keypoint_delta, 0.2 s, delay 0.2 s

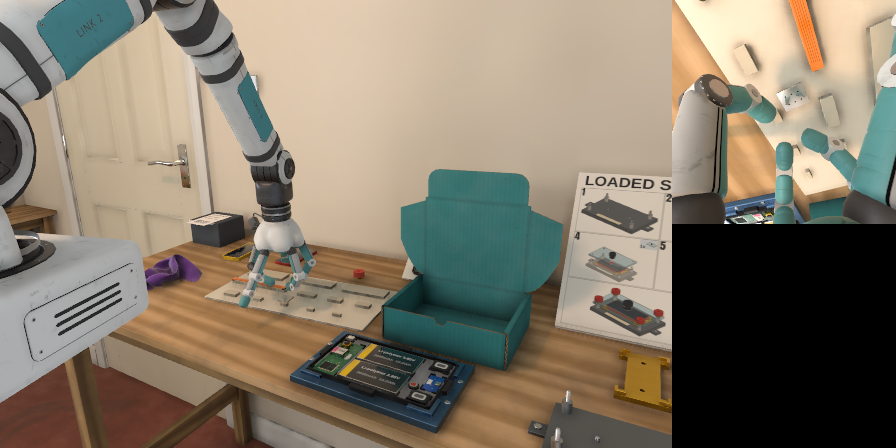R -128 397 940, 1 100 3, 97 0 -26, 34, tips 0 -25 133, 112 -36 129, 15 20 133, -14 21 133, -111 -36 131. Base. Camera 442, -1 27 96, 100 4 0

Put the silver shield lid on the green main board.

R499505501504499498495499500t500501500i499500501m500500500r500500500l498499498 B500500500
